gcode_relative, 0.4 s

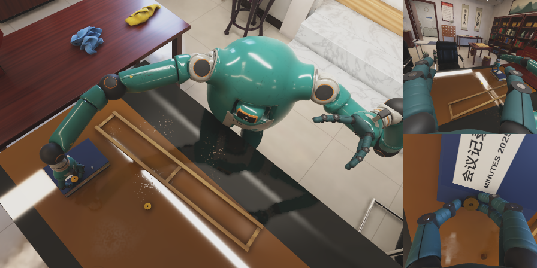R 471 -658 820, 0 0 -100, -96 30 0, 30, tips 0 -24 146, 12 23 146, -12 23 146. L 390 172 1281, 58 -81 -7, -81 -58 6, 126, tips 0 75 145, 12 -74 147, -12 -74 147. Base. Camera 808 -193 1904, -51 1 -86, -14 99 9

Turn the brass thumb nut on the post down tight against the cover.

T1 G91 G1 X0.7 Y0.9 Z0.1 A0.3 B0.2 C47.2 S30.5
